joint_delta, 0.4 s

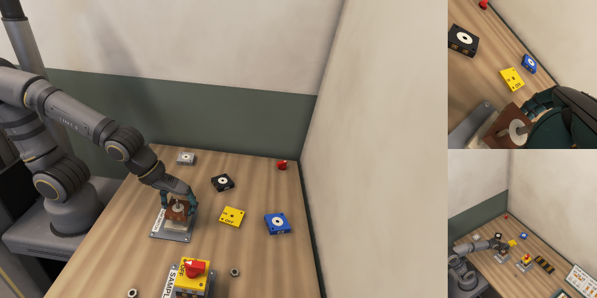R joints 6 -26 -1 140 6 29 -12, 377 -17 902, 0 -2 -100, 100 0 0, 50, tips 12 8 104, 18 71 105, 3 71 105. Torso joints 414. Base. Camera 526 -449 1402, -8 82 -57, 99 13 6

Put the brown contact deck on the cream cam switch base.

R497511498516502473497485t502528494i499483498m500488498 B500500500
